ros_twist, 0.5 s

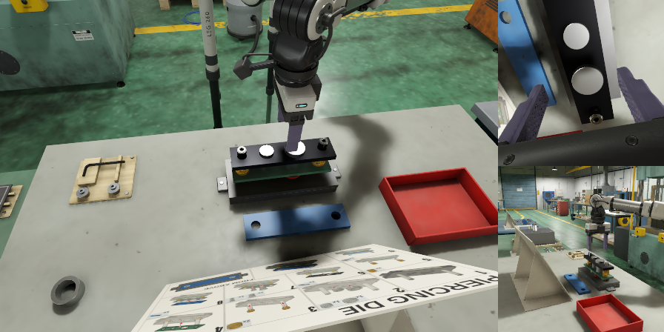R 772 -29 170, 0 1 -100, -100 2 0, 74. Base. Camera 1161 -161 568, -61 9 -78, 15 99 -1

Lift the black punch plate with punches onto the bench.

twist: {linear: {x: -0.003, y: -0.001, z: -0.022}, angular: {x: 0.00, y: 0.00, z: 0.02}}
gripper: {position: 0.074}
cmd_vel: {linear: {x: 0.000, y: 0.000}, angular: {z: 0.000}}
